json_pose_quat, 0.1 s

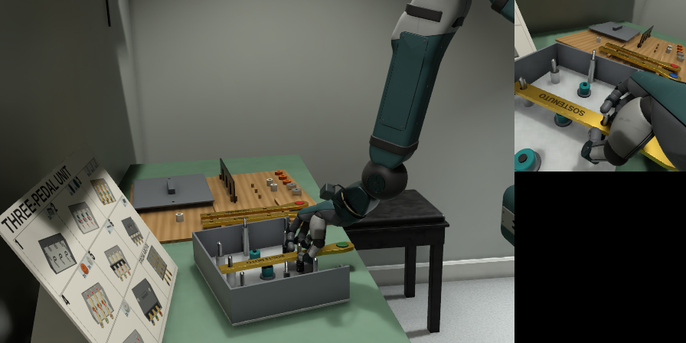R 358 479 816, -17 48 -86, 94 35 1, 15, tips 17 25 107, 17 68 108, 7 43 71. Base. Camera -637 537 1261, 96 0 -27, -1 -100 -4
{"arm": {"position": [0.358, 0.479, 0.816], "rotation": [0.215, -0.547, -0.794, -0.156], "gripper": 0.015, "thumb": [0.017, 0.025, 0.107], "index": [0.017, 0.068, 0.108], "middle": [0.007, 0.043, 0.071]}, "base": [0.000, 0.000, 0.000]}

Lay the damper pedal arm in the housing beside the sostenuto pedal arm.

{"arm": {"middle": [0.007, 0.044, 0.074]}, "base": [0.000, 0.000, -0.001]}
